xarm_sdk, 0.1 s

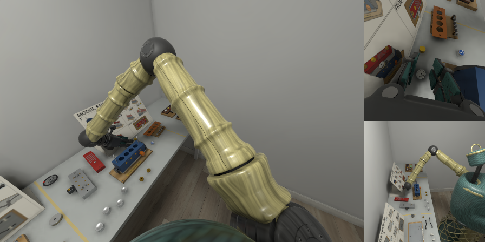R 765 -37 50, 32 -59 -74, -88 -48 0, 37. Base. Camera 123 -47 623, 68 -43 -60, -53 -85 0
arm.set_servo_cartesian([765.3, -37.5, 49.5, 179.8, -42.2, -61.2])
arm.set_gripper_position(280)
base.move(0.0, 0.0, 0.0)

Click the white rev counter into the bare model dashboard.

arm.set_servo_cartesian([765.2, -36.7, 39.2, 179.8, -42.3, -61.2])
arm.set_gripper_position(272)
base.move(0.1, 0.0, 0.0)
